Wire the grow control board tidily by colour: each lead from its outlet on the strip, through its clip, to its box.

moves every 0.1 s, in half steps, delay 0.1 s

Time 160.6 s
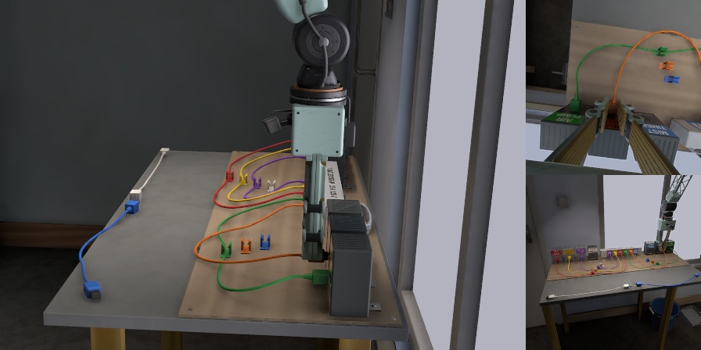C516 R524614552501600500504500600021e455433551

R534500499499500492500
R533500500
R534500499500500490500
hold
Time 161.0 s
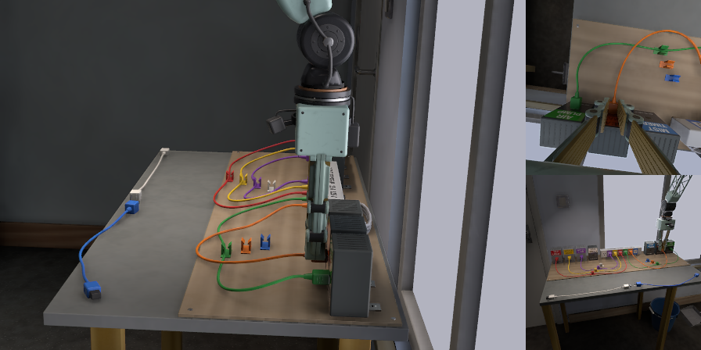C516 R526614552500600500504500600021e456434551

hold
hold
R523500500499502492500
R513500500499502494500
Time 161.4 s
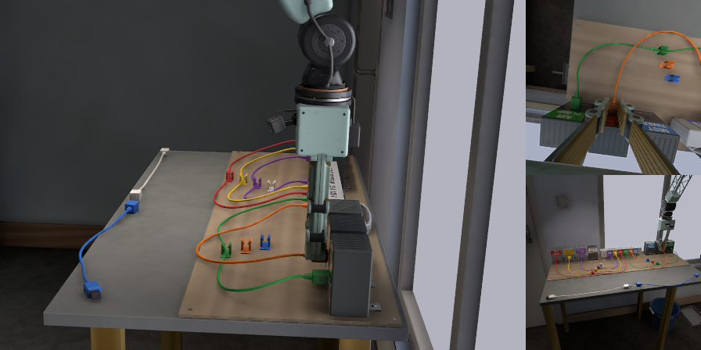C516 R526614552500600500503500600021e456434551

R504500501500502497500
R497500500500502500500
R494500501
hold
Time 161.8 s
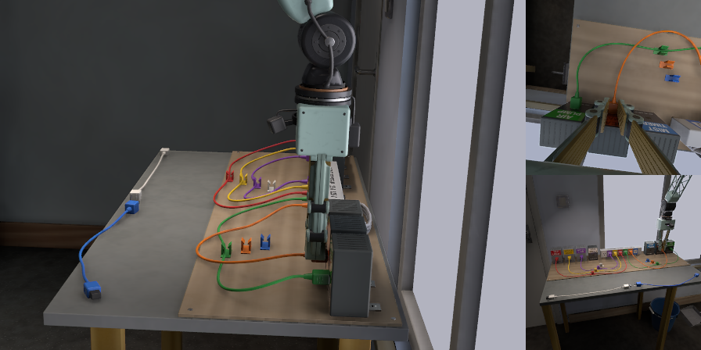C516 R526614552500600500504500600021e456434551

hold
hold
R496500499500500503510
hold
hold
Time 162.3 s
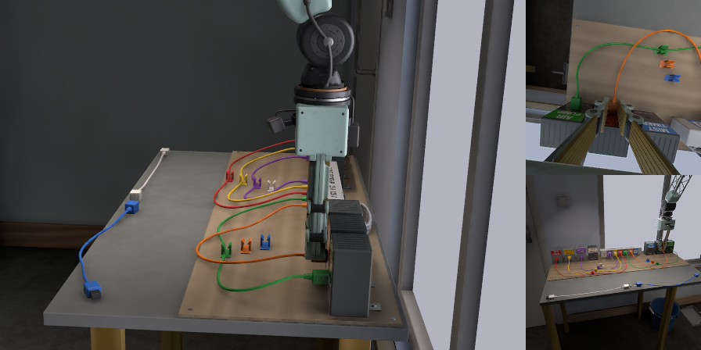C516 R526614552500600500504500600021e456434551

hold
hold
R497500500
hold
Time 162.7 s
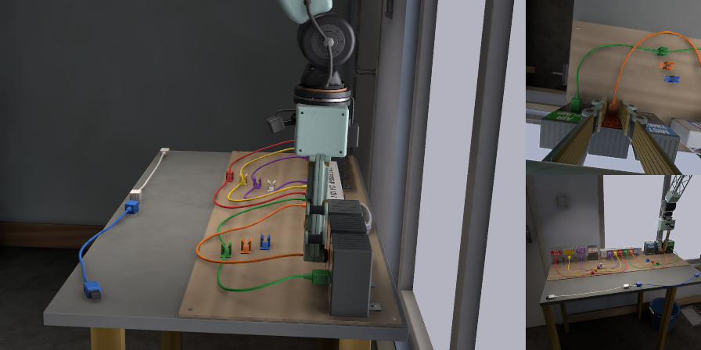C516 R525614552499600500504500600031e456434551

hold
R489476501
R475454506500496500481
R458450521501484498500
R446472536500472500500
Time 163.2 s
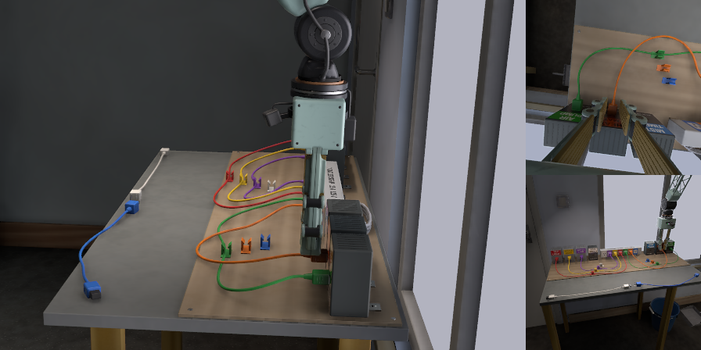C516 R523609553500600500503500600031e453429552

R441494545499464502500
R445504551500460503500
R447512550500460503500
R446512549500460503500
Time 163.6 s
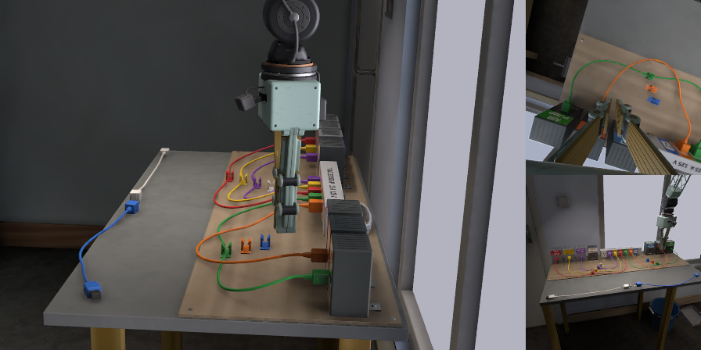C516 R511606561501600500480501598012e447422557

R446508549500460503500
R446510549500460503500
R447512550502462501500
R446510549502462501500
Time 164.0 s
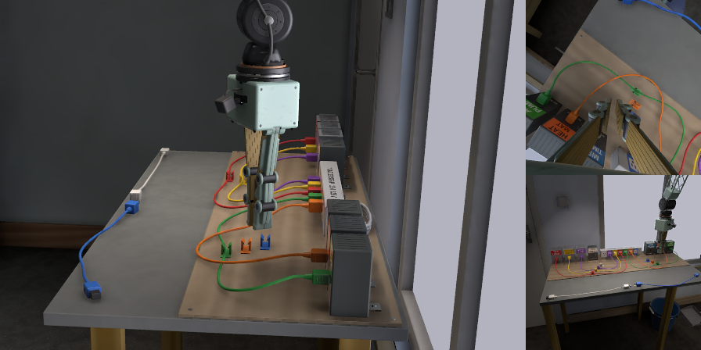C516 R501608571500600499453501588012e445420565

R447510547502460501500
R446510549500460503500
R446512549500460503500
R447516547502462501500
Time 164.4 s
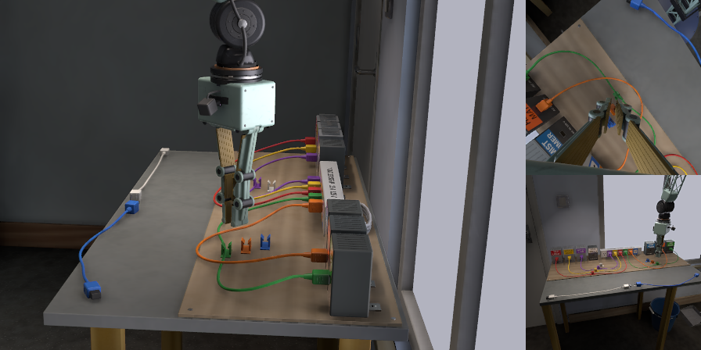C516 R490611582501600499430501571012e442418573

R450522544502462501500
R452524544500462503500
R460522537500468503500
R470520528503476502500
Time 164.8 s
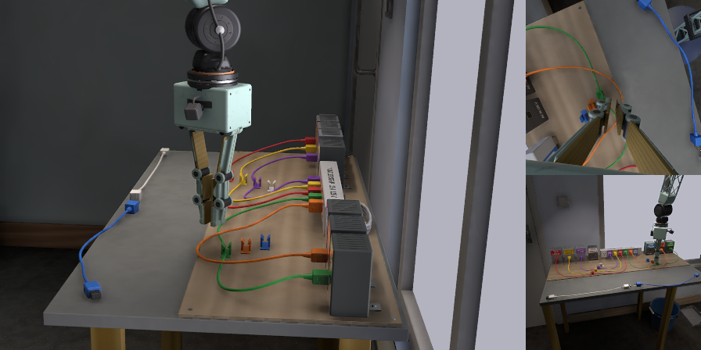C516 R479615591501600499413501549012e441419582

R484512513503486502500
hold
hold
hold
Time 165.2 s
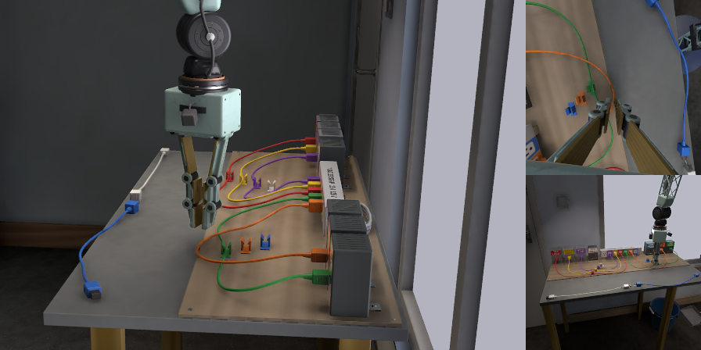C516 R475617595500600500408500538012e441420585

R500500500
hold
R500506500
R500520500500498500500
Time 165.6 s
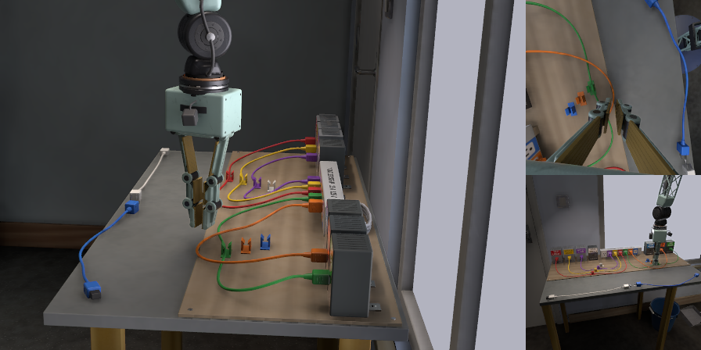C516 R475617595500600500408500538012e441420585

R500530500
R500530500
R500524500
R499524502
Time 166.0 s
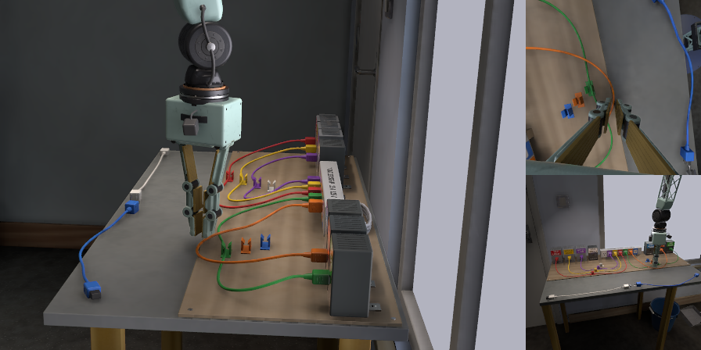C516 R475622595499600500407499538012e444424586

R500518500
R500508500
hold
R500500500500500500488
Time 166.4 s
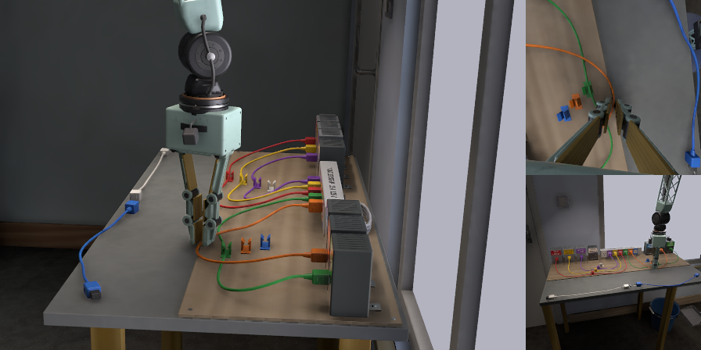C516 R475626595500600500407500538012e446427586

hold
hold
hold
hold
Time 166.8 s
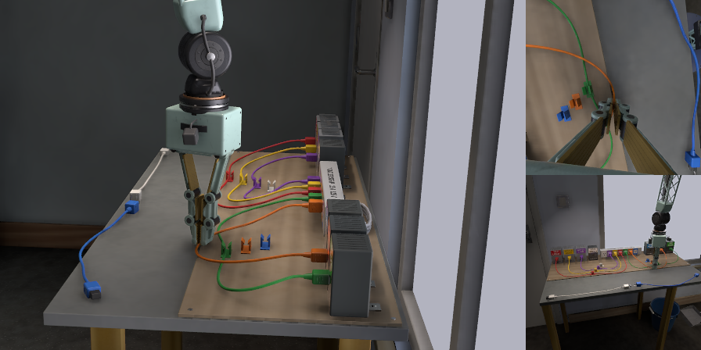C516 R475626595500600500407500538004e446427586

hold
hold
hold
hold
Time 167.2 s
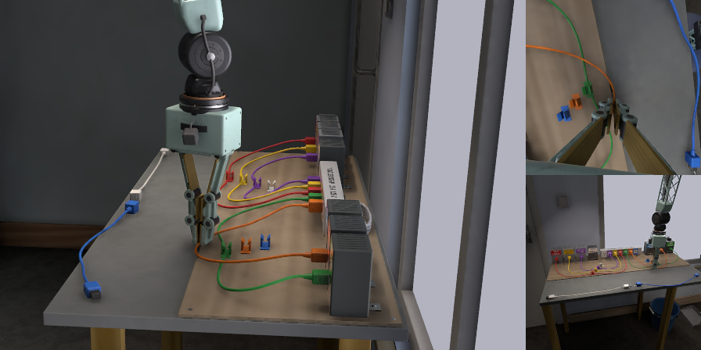C516 R475626595500600500407500538003e446427586

hold
R500478500
R500456500
R503434500500496500500
R510434500500492500500
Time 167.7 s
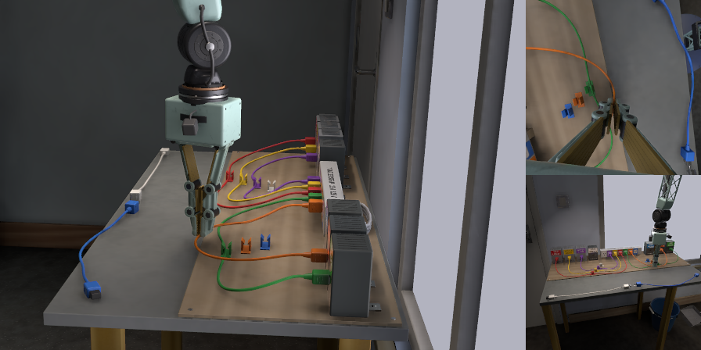C516 R475620595500600500407500538003e444423586

R524454501499480502500
R537482501499470502500
R546502500499466502500
R547504499500464500500
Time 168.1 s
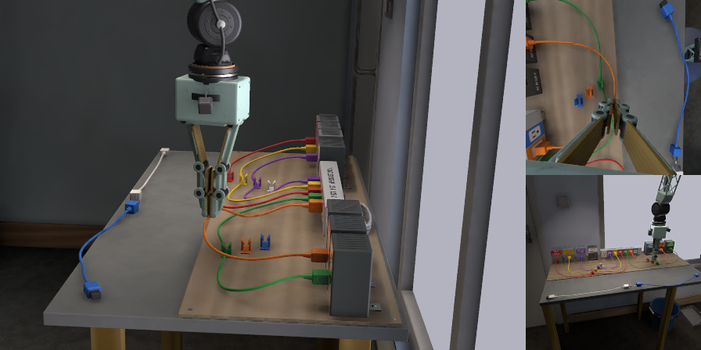C516 R481612595499600500402499522003e439417584

R547502499501464498500
R546504500501464498500
R546506500500466497500
R543510501501466496500
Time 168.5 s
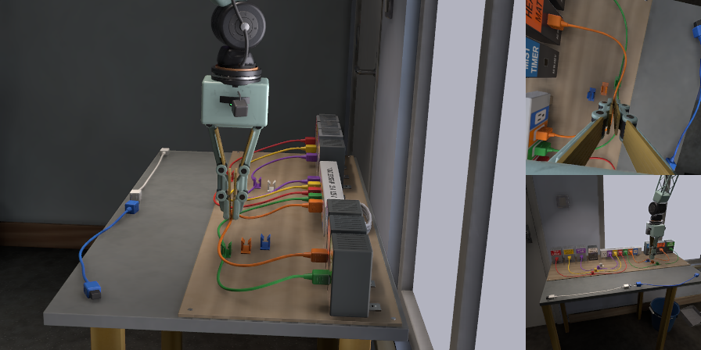C516 R490613595498600500400498496003e442421582

R530522501500476497500
R516534500501488498500
R506528502
hold
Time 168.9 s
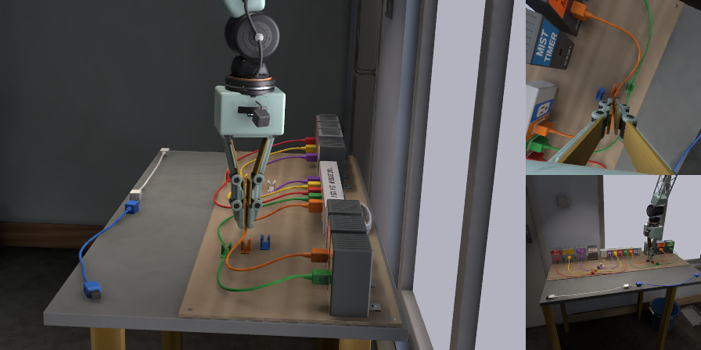C516 R495618595499600500402499482003e446426582

R500498500
hold
hold
hold
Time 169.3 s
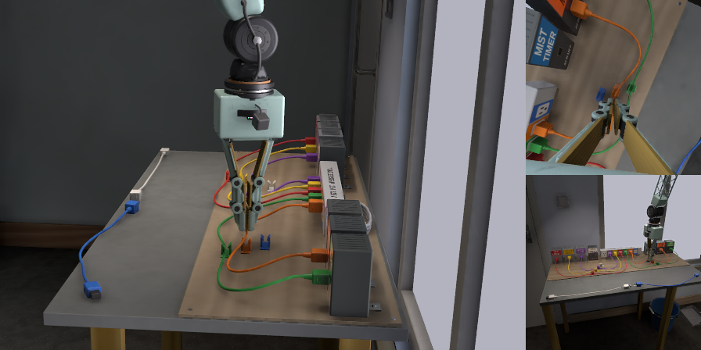C516 R496618595500600500402500482003e447427582

R499502502500494500500
R499504502500490500500
R497510500498490499500
R498514499500492500500
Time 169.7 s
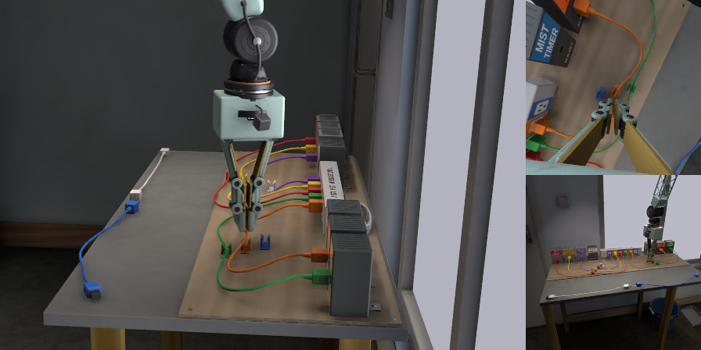C516 R495619595500600500403500478003e447427582

R500522500500496500500
R500524500
R502524501
R503520500
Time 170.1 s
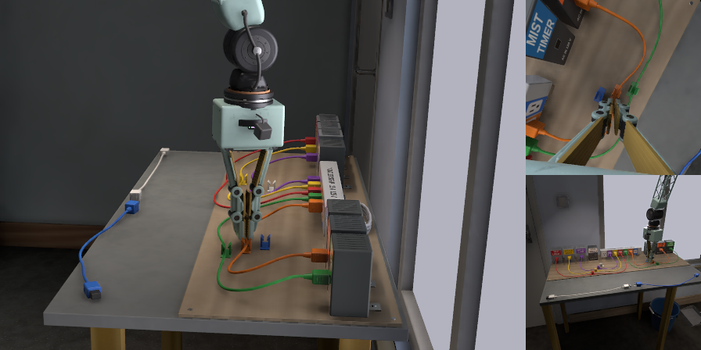C516 R495623595499600500403499475003e449430583

R503512500
R500506500
hold
hold
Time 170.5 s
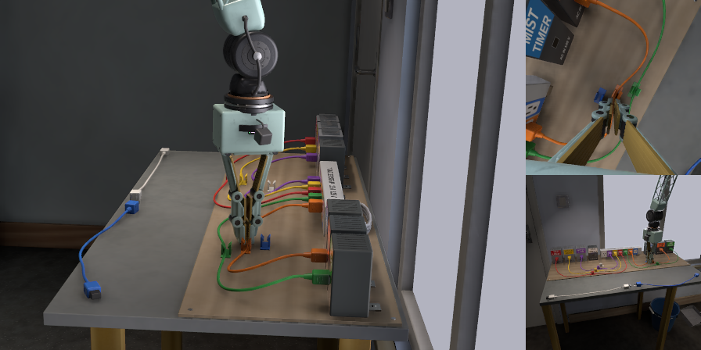C516 R496625595500600500403500475003e450432583

hold
R498502499500500500512
hold
R497502500
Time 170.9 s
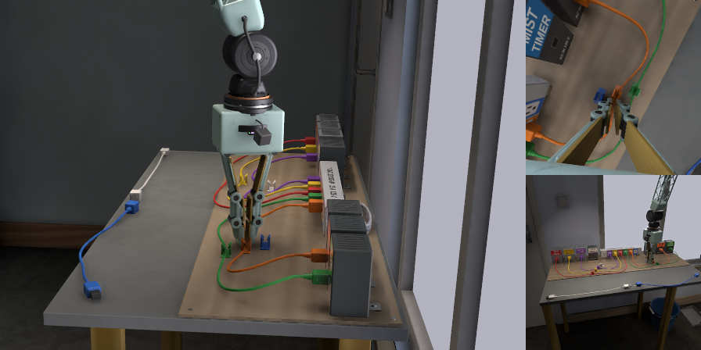C516 R495625595500600500403500475011e450432583

hold
hold
hold
hold
R499470502
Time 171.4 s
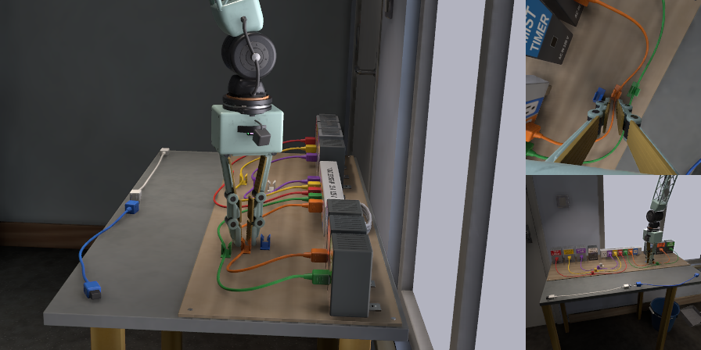C516 R495625595500600500403500475015e450432584

R498444506500502500521
R490434515500512500500
R483452525500524500500
R475474529499534502500
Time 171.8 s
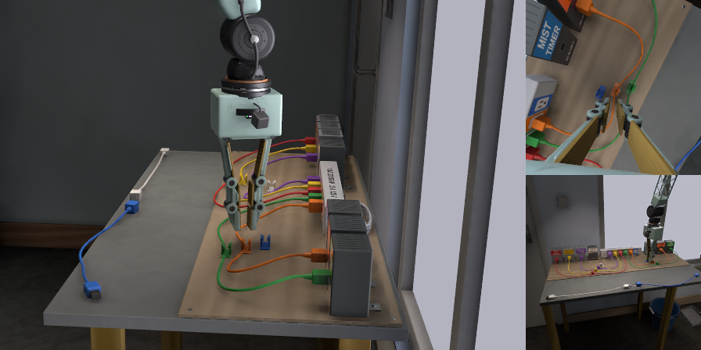C516 R494617596501600500402501478023e445425583

R473488527499538502500
R475500529502540501500
R474500530502540501500
R472498529502540501500
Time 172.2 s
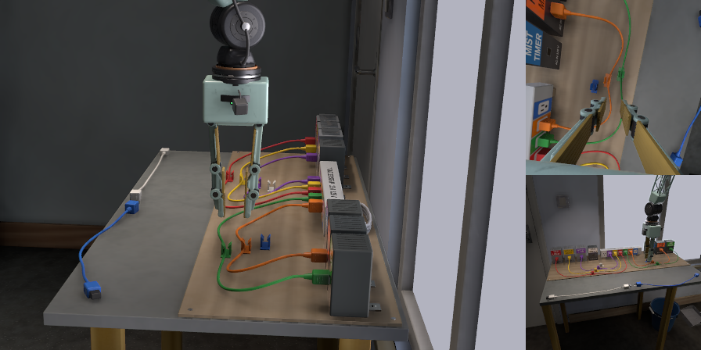C516 R489613602500600500400500504036e441421588

R475498529500540500500
R475500529500540500500
R474500530502540501500
R472500529502540501500
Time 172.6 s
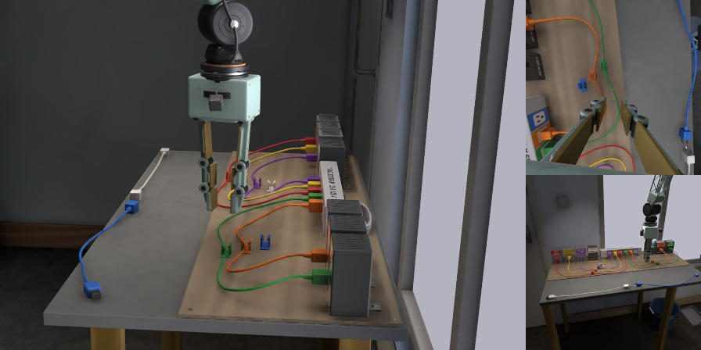C516 R484613608501600500406501533036e439420593

R472498529502540501500
R474498530500540503500
R475500529500540503500
R475500529500540500500
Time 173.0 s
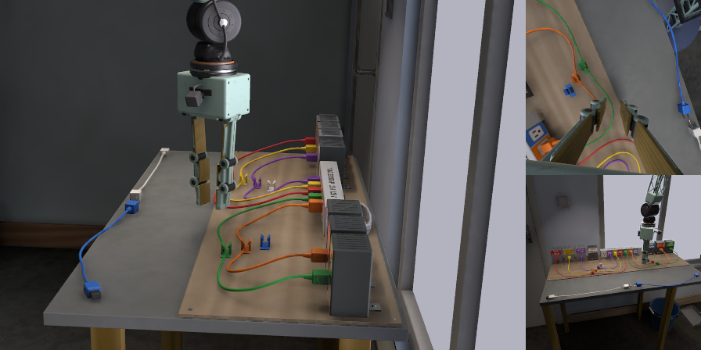C516 R478613614500600500419500559036e436419597

R473500527500538500500
R475498529502538501500
R475498531502540501500
R474498530502540501500
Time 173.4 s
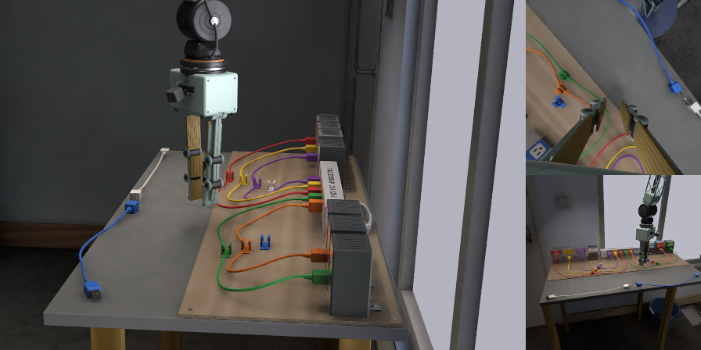C516 R473613620500600500439501579036e433418602

R472500529500540500500
R472500529500540500500
R474498530502540501500
R475498529502540501500
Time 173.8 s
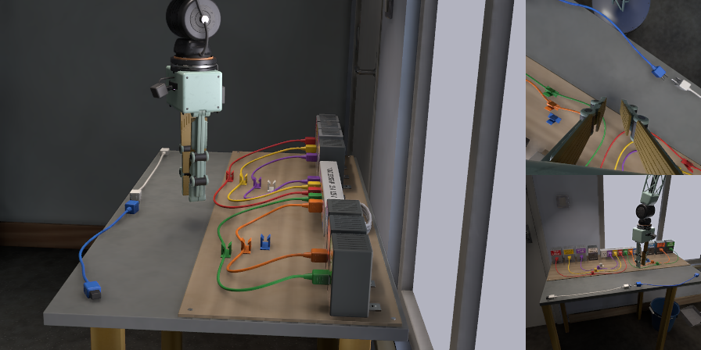C516 R468612626501600499465501594036e430417608

R475500529502540501500
R474500530502540501500
R474498530502538501500
R473498527500540500500
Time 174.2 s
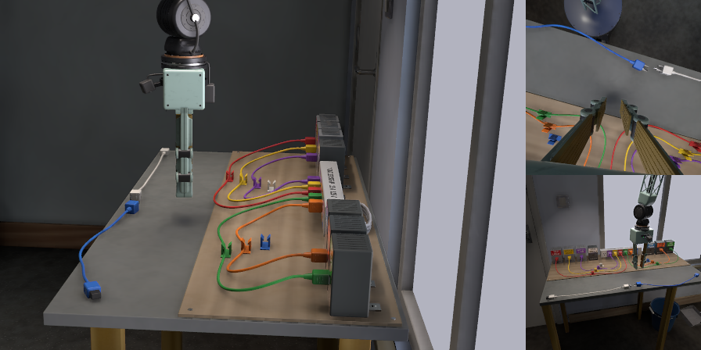C516 R462612633500600500493500600036e427417612

R473500527500540500500
R472500529502540501500
R474500530502540501500
R474498530502540501500
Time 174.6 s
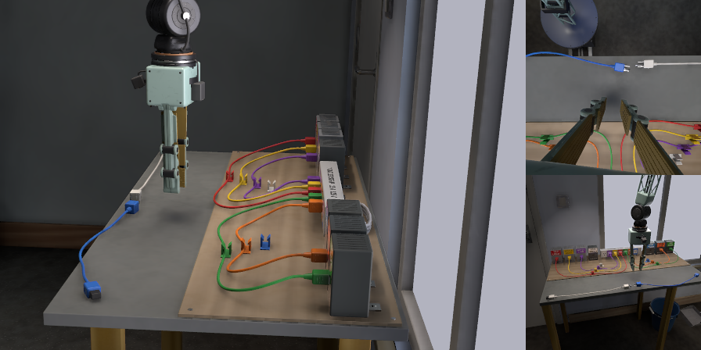C516 R457612639501600500522500598036e423416617

R474500530500538500500
R473498527502538501500
R474500530502540501500
R475498529502540501500
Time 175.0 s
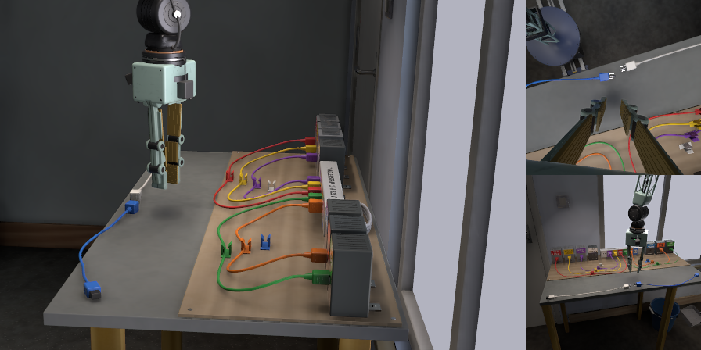C516 R451612645501600500549500587036e419416622

R475500529499540502500
R475500529500540500500
R474500530502540501500
R472498529502540501500
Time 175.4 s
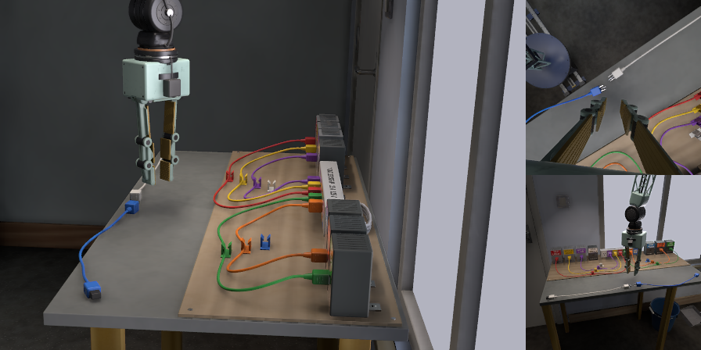C516 R446612651501600499572500569036e415416627

R473500527502540501500
R473504527502540501500
R475508529502540501500
R476512527500538500500
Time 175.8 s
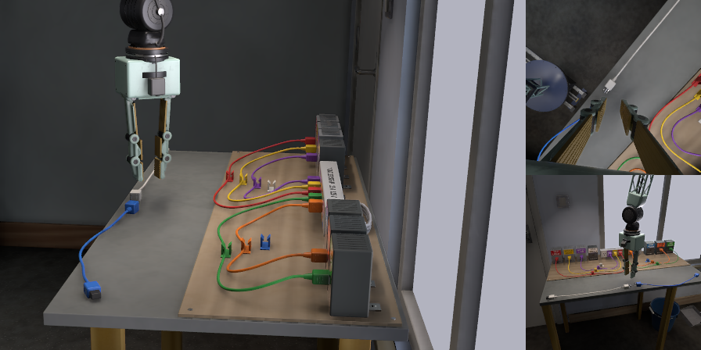C516 R441612657500600500589500546036e411415631

R476514527500538500500
R476516527502540501500
R477516525502540501500
R480514522502532501500
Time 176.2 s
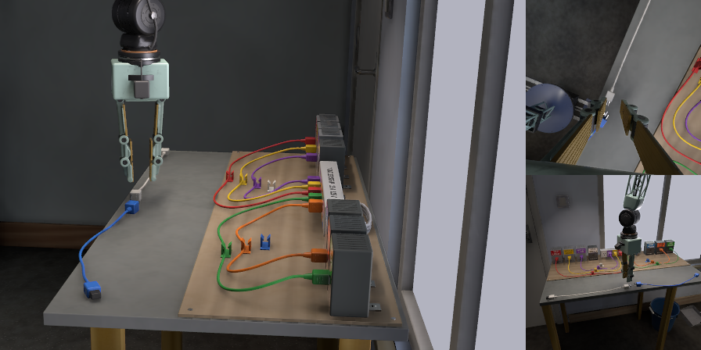C516 R436614662500600500598500519036e409418637

R485510516500524500500
R494506508
R498502503502504501500
hold
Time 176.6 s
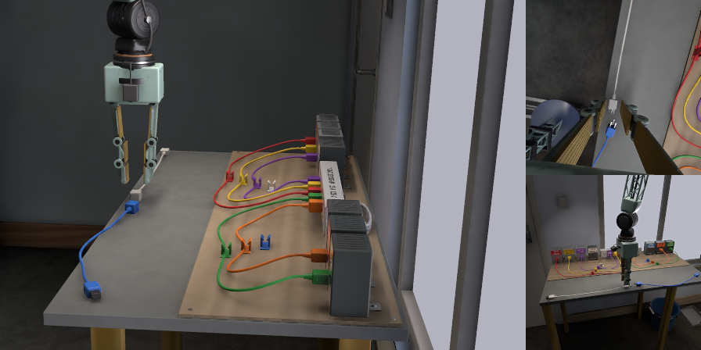C516 R433617666500600499600500500036e407420641

hold
R500518500500502500500
R500536500
R500544500500502500500
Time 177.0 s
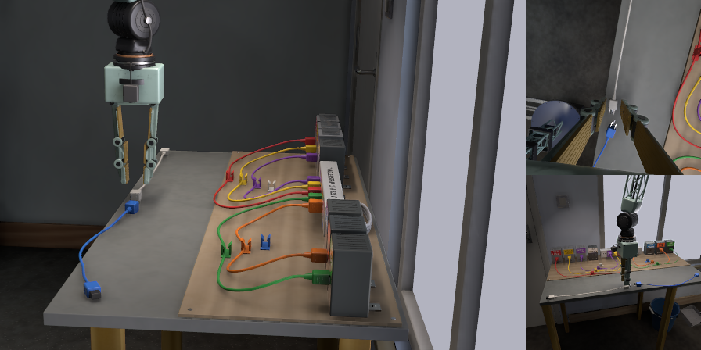C516 R433618666500600500600500500036e408420641

R500534500
R498520499
hold
hold
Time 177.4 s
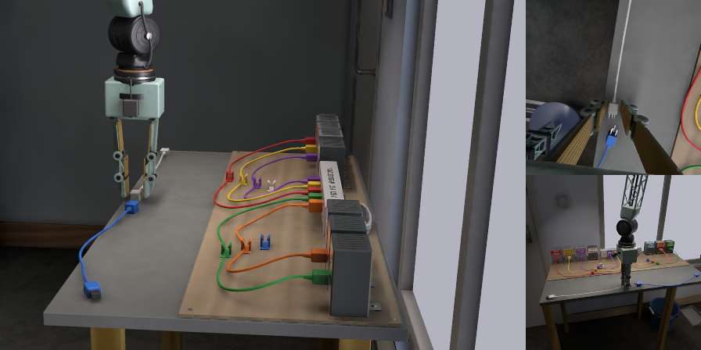C516 R433625665499600500600501499036e411426644

R500498500500500500464
hold
hold
hold
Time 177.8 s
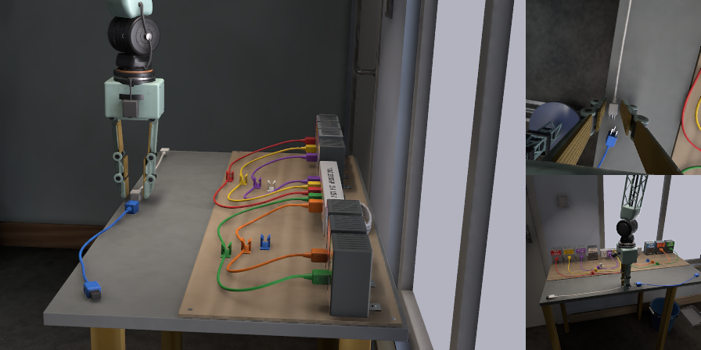C516 R432625666499600500600501499034e411426644

hold
hold
hold
hold
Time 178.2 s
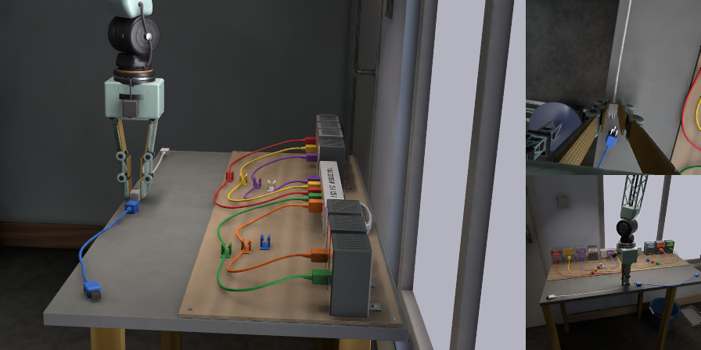C516 R432625666499600500600501499021e411426644

hold
hold
R504472501501498498500
R510444500501494498500
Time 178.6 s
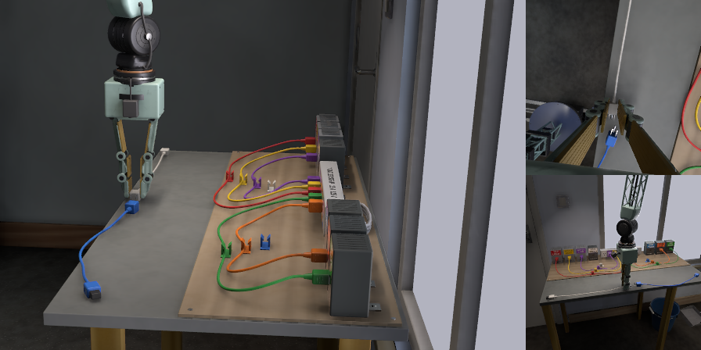C516 R432625666499600500600500499021e411426644

R531432499500482500500
R556444501499470502500
R572458503498462503500
R573460501499460502500
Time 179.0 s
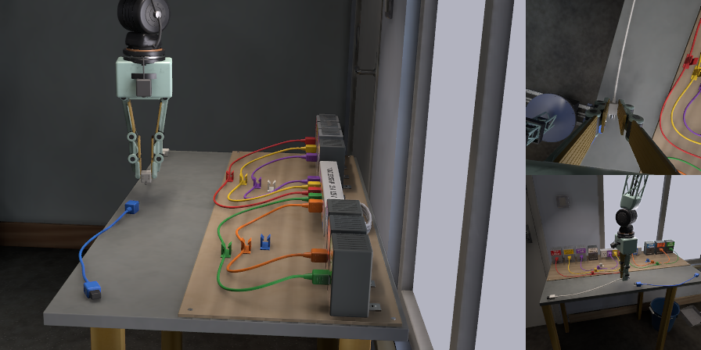C516 R440612666500600500599500514021e409418637

R573464501500460497500
R573466501500460497500
R572470503500460497500
R575474506500460497500
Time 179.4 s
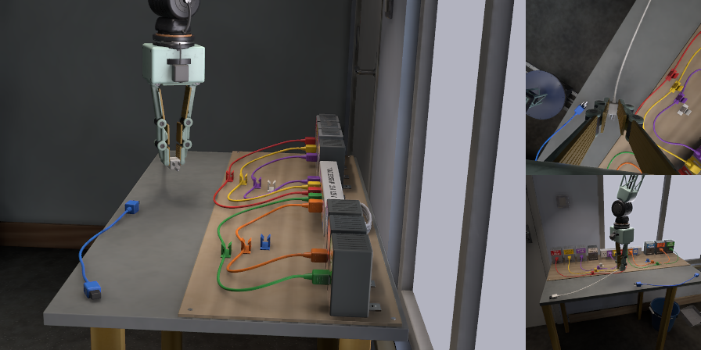C516 R455605666499600500591501542021e413416631

R575480508501460498500
R577490510501460498500
R577500512501458498500
R576506514501460496500
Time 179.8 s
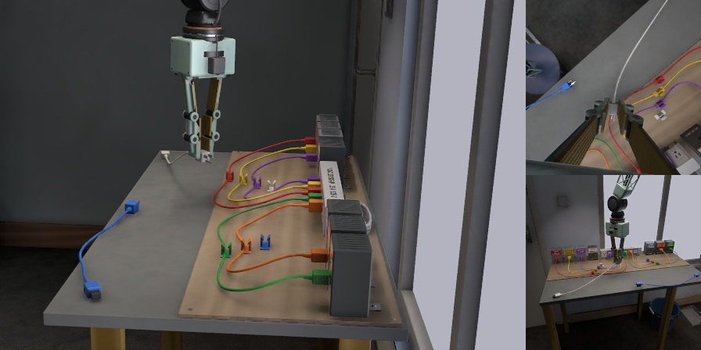C516 R471601668498600500574502567021e418419627

R577508515501460496500
R580510515501460496500
R577510515502460497500
R577510515502460497500
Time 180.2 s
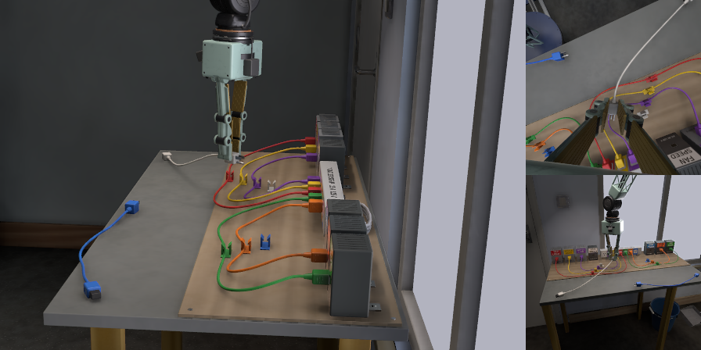C516 R487603671499600499552501586021e426426627

R577510515502460497500
R579510516502460497500
R579510516501460496500
R579512516501462496500
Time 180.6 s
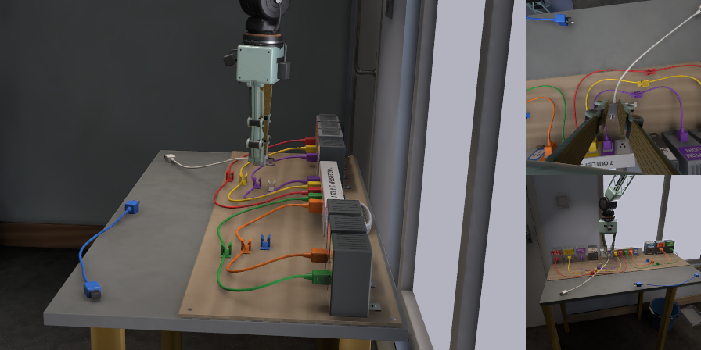C516 R503605674498600500525501597021e433436627

R580524512501470496500
R576538507501478498500
R564542502502488497500
R547538502
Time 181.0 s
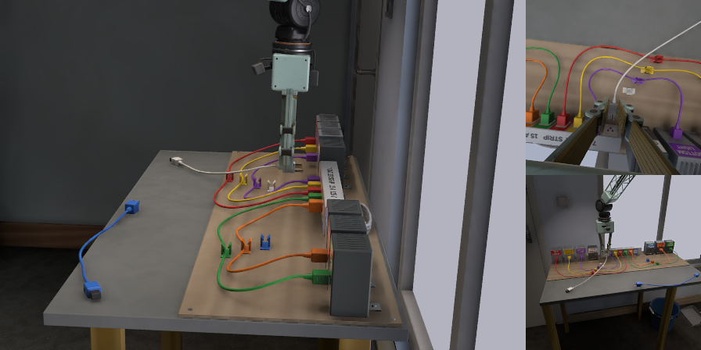C516 R519610676498600499505501600021e442449628

R526522500
R508510499
hold
hold
